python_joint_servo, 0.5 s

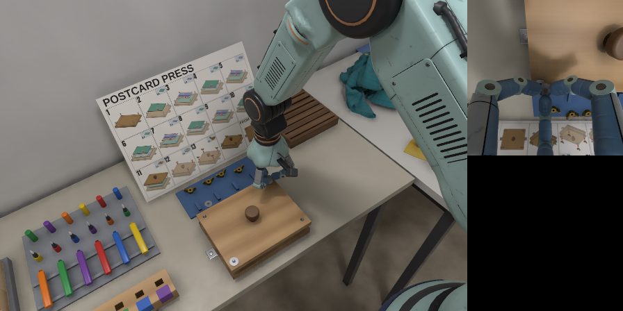R joints -9 42 106 -2 28 -55, 477 80 858, 0 0 -100, 40 92 0, 13, tips 0 -14 133, 13 8 133, -12 7 132. Torso joints 319. Base. Camera 0 334 1559, 63 -22 -75, -42 -90 -8
arm.servo_j([-0.163, 0.735, 1.852, -0.030, 0.482, -0.967])
arm.gripper.move(0.013)
arm.move_thumb(0.000, -0.014, 0.133)
arm.move_index(0.013, 0.008, 0.133)
arm.move_middle(-0.012, 0.007, 0.132)
torso.move(0.319)
base.move(0.000, 0.000, 0.000)

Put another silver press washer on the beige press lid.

arm.servo_j([-0.163, 0.594, 2.221, -0.053, 0.261, -0.942])
arm.gripper.move(0.000)
arm.move_thumb(0.000, -0.010, 0.130)
arm.move_index(0.008, 0.005, 0.130)
arm.move_middle(-0.008, 0.005, 0.129)
